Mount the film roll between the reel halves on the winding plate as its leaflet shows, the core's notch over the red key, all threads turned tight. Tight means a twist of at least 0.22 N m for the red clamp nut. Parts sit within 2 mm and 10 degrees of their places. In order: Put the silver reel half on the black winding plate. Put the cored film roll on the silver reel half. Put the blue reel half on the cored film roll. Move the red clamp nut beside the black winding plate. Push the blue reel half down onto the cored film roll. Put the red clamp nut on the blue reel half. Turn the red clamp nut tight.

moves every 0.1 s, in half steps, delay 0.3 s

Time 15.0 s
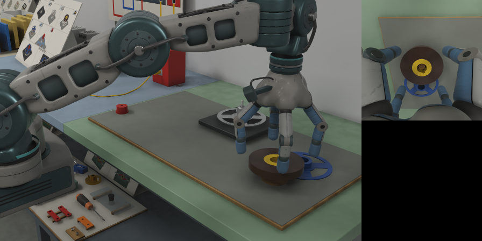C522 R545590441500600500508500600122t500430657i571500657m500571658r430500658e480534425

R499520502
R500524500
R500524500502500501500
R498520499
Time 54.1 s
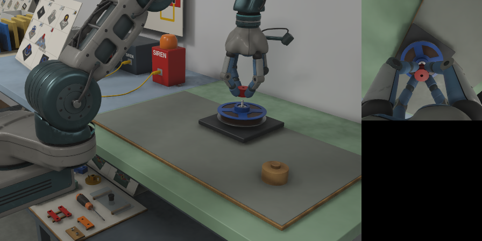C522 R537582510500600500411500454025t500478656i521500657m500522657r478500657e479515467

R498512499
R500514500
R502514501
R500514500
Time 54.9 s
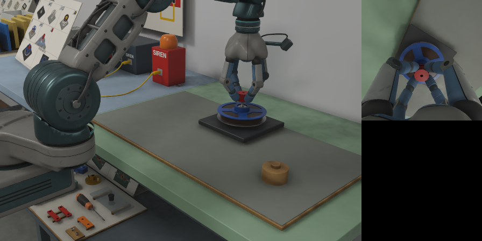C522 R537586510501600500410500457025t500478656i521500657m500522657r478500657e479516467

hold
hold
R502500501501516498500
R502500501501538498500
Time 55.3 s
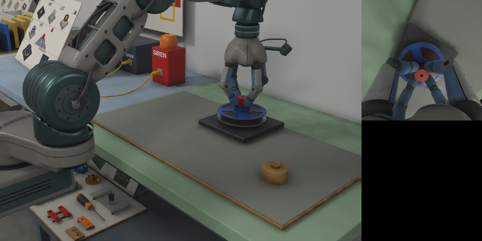C522 R537588510500600499410500457025t500478656i521500657m500522657r478500657e479516467

R502500501500572500500
R502500501500602500500e500504500
R502500501500618500500
R502500501501622498500
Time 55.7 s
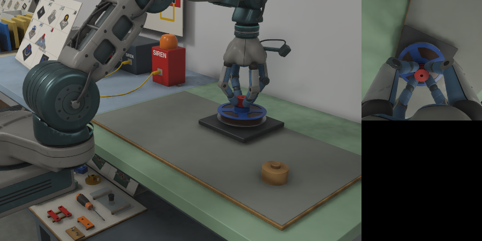C522 R537588510500600500402500483025t500478656i521500657m500522657r478500657e479516467

R502500501500624500500
R502500501500624500500
R503500502500624500500
R503500502500622500500e502502501
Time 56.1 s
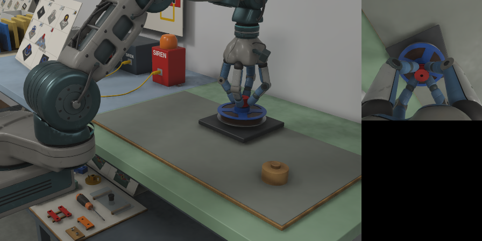C522 R536588510500600500423500564025t500478656i521500657m500522657r478500657e479515467

R503500500500622500500
R503500500501624498500
R503500500500624500500
R503500500500624500500
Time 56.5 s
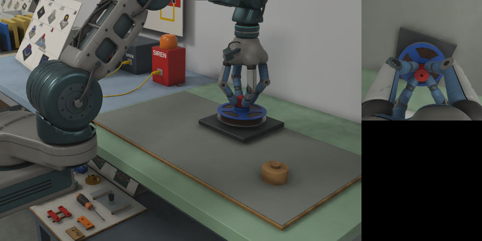C522 R536589510500600500500500600025t500478656i521500657m500522657r478500657e479515468

R504500501500622500500e502500501
R503500500500622500500
R503500500500624500500
R503500500500624500500
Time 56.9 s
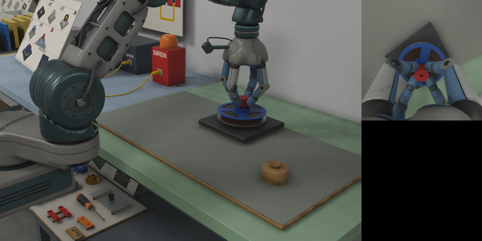C522 R536589510500600500578500563025t500478656i521500657m500522657r478500657e479513468

R503500500501624498500e500498500
R503500500501622498500
R503500500500622500500
R503500500500622500500
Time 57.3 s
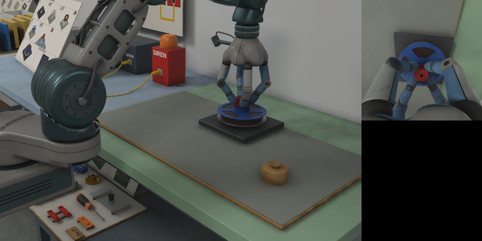C522 R537589510500600500598500479025t500478656i521500657m500522657r478500657e479512469

R503500500500624500500
R501500498501624498500e500498500
R503500500501622498500
R501500498501622498500
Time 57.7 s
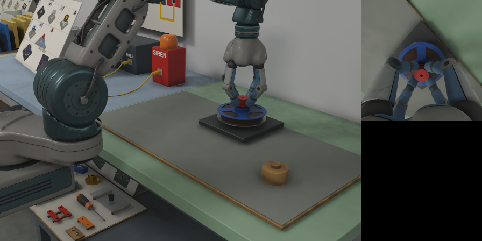C522 R537589510500600500546500411025t500478656i521500657m500522657r478500657e479511470

R502500501500622500500
R502498501500614500500
R502500501500572500500t500511495
R502500501500528500500
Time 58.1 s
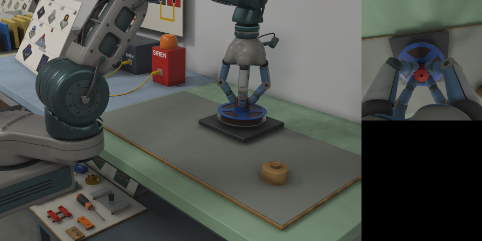C522 R537589510500600500460500408025t500478656i521500657m500522657r478500657e478510470

hold
hold
R502498501501494498500t500508497i484500492m500484492r516500492
R502498501501490498500t500503499i494500498m500494498r506500498
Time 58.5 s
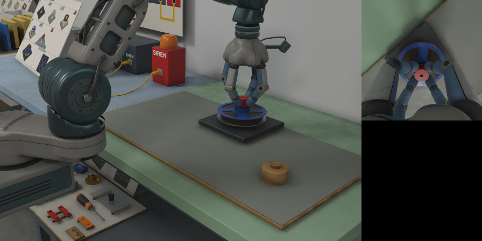C522 R537589510500600500432500426025t500478656i521500657m500522657r478500657e478510471

R502500501500486500500t500499500i501500500m500501500r499500500
R502500501500476500500t500497500i503500500m500503500r497500500
R500500500500438500500t500496500i504500500m500504500r496500500e502508494
R500500500500400500500t500497500
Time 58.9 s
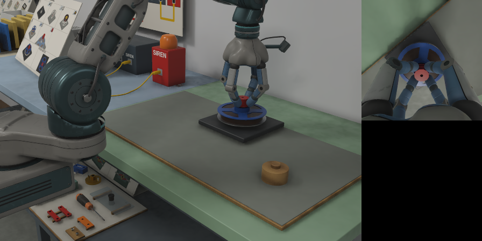C522 R537589510500600500435500424026t500478657i522500657m500523657r477500657e478509470

R501500498500382500500t500499500i502500500
R500500500500380500500t500499500i503500500m500502500
R499500502500380500500t500498501r499500500
R500500500500378500500e502510494
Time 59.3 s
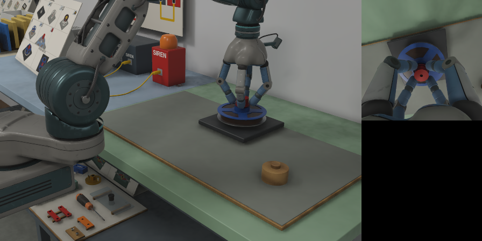C522 R537589510500600500493500400034t500474656i526500657m500527657r473500657e478511470

R500500500500378500500t500498501i502500500m500501500r499500500
R500500497500380500500i501500500r499500500
R500500500500380500500
R499500502500380500500
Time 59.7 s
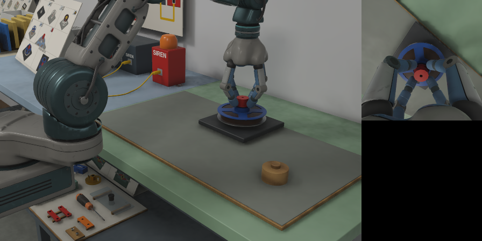C522 R537589510500600500573500431037t500472657i528500657m500528657r472500657e479512469

R500500500500380500500e502510497
R500500500500378500500
R500500500500378500500
R500500500500380500500
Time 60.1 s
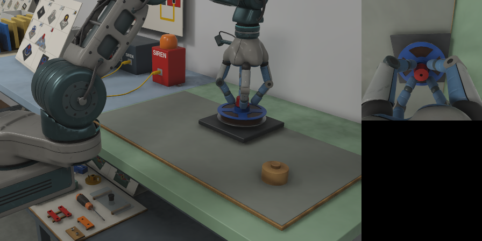C522 R537589510500600500599500512038t500471658i529500657m500529657r471500657e479513468

R500500500500380500500
R500500500498380499500
R500500500498380499500e500510500
R500500500500380500500
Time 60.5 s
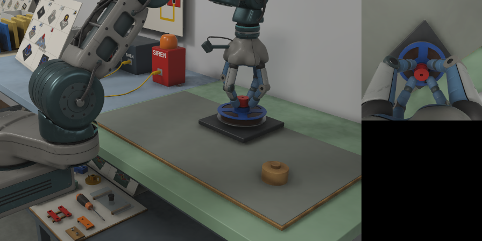C522 R537589510500600501554500584038t500471658i529500657m500529657r471500657e479514468

R500500500500378500500
R500500500500378500500
R499500502498380499500
R500498500498380499500e499506502
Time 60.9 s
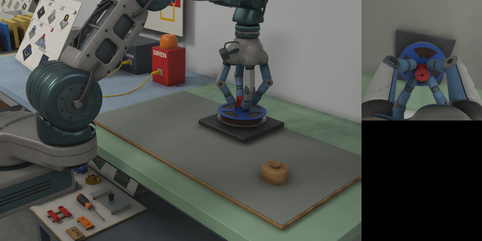C522 R537589510500600500469500595038t500471658i529500657m500529657r471500657e479515467

R500500500500380500500
R500500500500378500500
R500500500500380500500
R499500502500388500500e498510496
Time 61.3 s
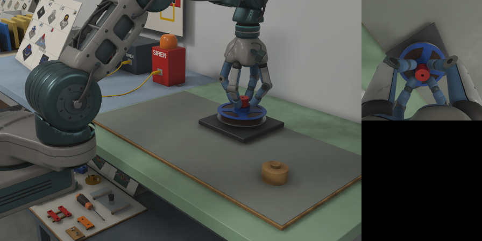C522 R537589510500600500407500537038t500471658i529500657m500529657r471500657e479516467

R500500500500428500500
R501500498500472500500
hold
hold
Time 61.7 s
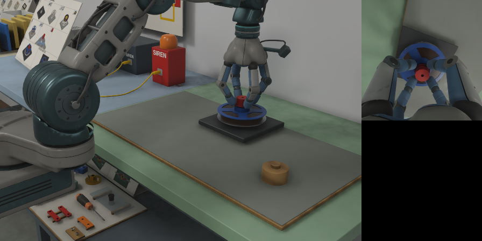C522 R537589510500600500407500464038t500471658i529500657m500529657r471500657e479517467

hold
R500500500500504500500t500505500i495500500m500495500r505500500
R500500500500508500500
R500500500500514500500t500506500
R500500500500524500500t500506500i495500500m500495500r505500500
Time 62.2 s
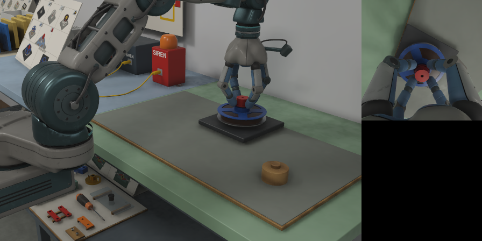C522 R537589510500600500407500462038t500471658i529500657m500529657r471500657e479517467

R500500500500560500500t500505500i495500500m500501500r505500500
R500500500500598500500m500501500r502500500
R500500500500618500500t500504498i495500498m500493497r505500498
R497500500500620500500t500509495i487500493m500483493r514500493
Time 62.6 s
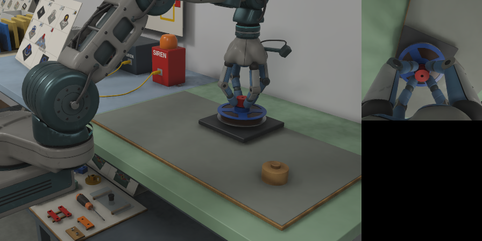C522 R537589510500600500403500477027t500478658i523500657m500525658r476500658e479517467

R499500502500620500500t500514492i478500488m500475488r522500488e498500499
R499500502500620500500t500515492i478500488m500476488r522500488
R499498502500622500500
R500498503500622500500t500514493
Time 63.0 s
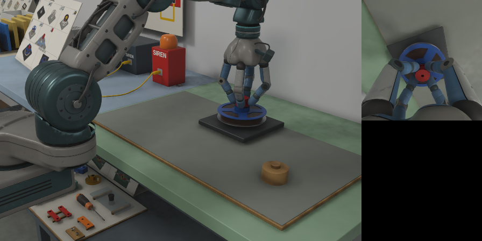C522 R537589510500600500418500557025t500480657i522500657m500524657r478500657e479515467

R500498503500620500500e499498502
R500498503500620500500
R502498504500620500500
R503498502501622498500
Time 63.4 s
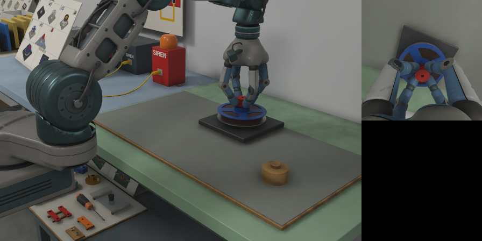C522 R537589509500600500492500600024t500480657i522500657m500523657r479500657e479514468

R503498502501622498500e500498500
R503498502500620500500
R505498503500620500500
R505498503501622498500
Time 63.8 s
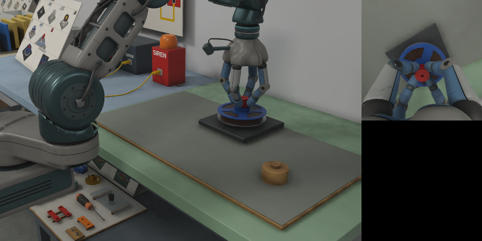C522 R536589509500600500572500570024t500480657i522500657m500523657r479500657e478513468

R504498501501622498500e502496501
R504498501501620498500
R504498501500620500500
R506498499500622500500e502500501
